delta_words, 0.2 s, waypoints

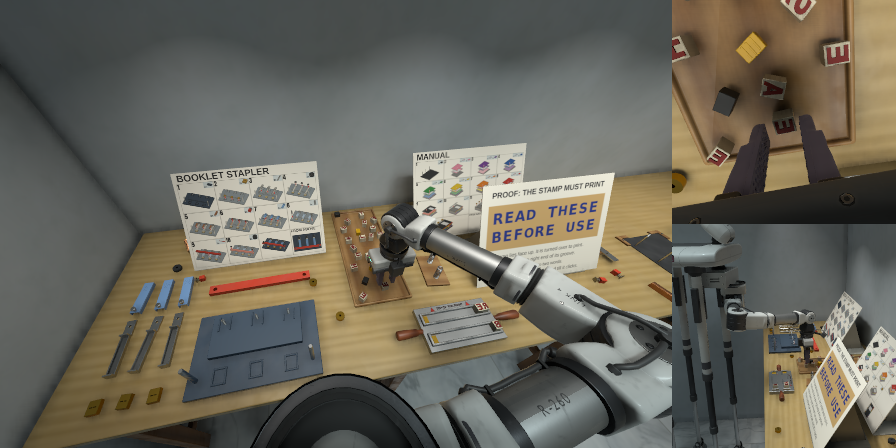R 142 576 379, 1 100 -1, 97 -1 23, 28. Base. Camera 1425, 0 69 73, 100 0 0

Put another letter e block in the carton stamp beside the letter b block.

R down 15 tipaway 0 B500500500
